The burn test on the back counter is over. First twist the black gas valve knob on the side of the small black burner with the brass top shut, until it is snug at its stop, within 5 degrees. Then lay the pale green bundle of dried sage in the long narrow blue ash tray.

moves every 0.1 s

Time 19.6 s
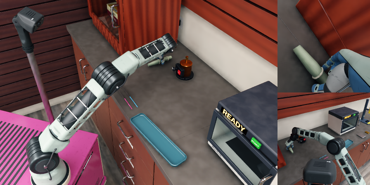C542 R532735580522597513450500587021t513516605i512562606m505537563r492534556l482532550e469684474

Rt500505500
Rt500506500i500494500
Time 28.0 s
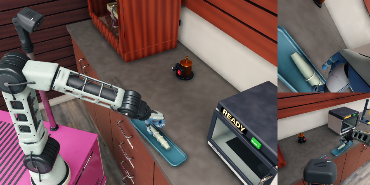C542 R520725439516597479580500561026t513513605i513566605m505536562r491534555l482533549e394644432

R482455503t500490500i500509500l500500501
R483458503t500497500i500503500
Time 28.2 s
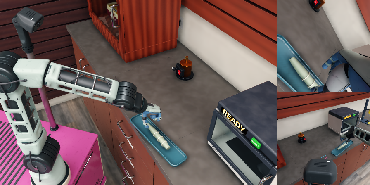C542 R515713440516597479580500561032t513509605i513570605m505536562r491534555l482533550e387644433

R487468502t500492500i500508500
R492480502
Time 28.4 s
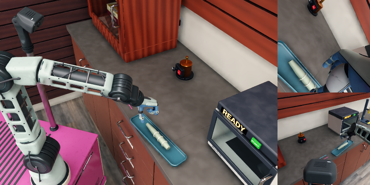C542 R512705440516597479580500561037t513505605i513574606m505536562r492534555l482533550e383644433

R496490501
hold
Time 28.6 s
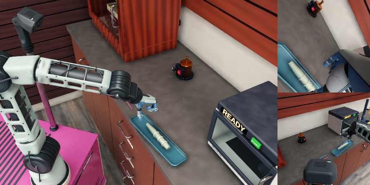C542 R512703440516597479580500561043t513501605i513578606m505536562r492534555l482533550e382644433

hold
hold
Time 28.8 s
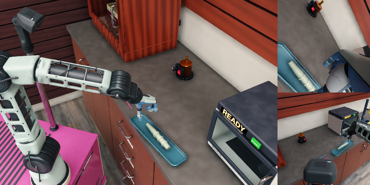C542 R512703440516597479580500561044t513501605i513578606m505536562r492534555l482533550e382644433

hold
hold
